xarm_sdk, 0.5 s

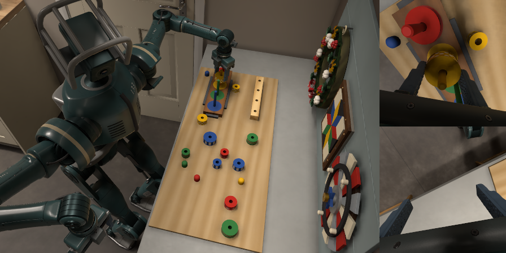R 291 -389 240, 0 0 -100, 0 100 0, 110. L 251 553 99, -1 0 -100, 91 -42 0, 56. Base. Camera 660 -532 1121, -30 56 -78, 88 48 0
right.set_servo_cartesian([291.3, -389.2, 239.7, 180.0, 0.0, -180.0])
right.set_gripper_position(850)
left.set_servo_cartesian([251.3, 553.1, 99.1, -179.7, 0.4, 65.2])
left.set_gripper_position(432)
base.move(0.0, 0.0, 0.0)

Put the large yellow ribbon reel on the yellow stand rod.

right.set_servo_cartesian([291.2, -389.3, 239.7, 180.0, 0.0, -180.0])
left.set_servo_cartesian([250.1, 552.7, 61.6, -179.8, 0.2, 65.2])
left.set_gripper_position(359)
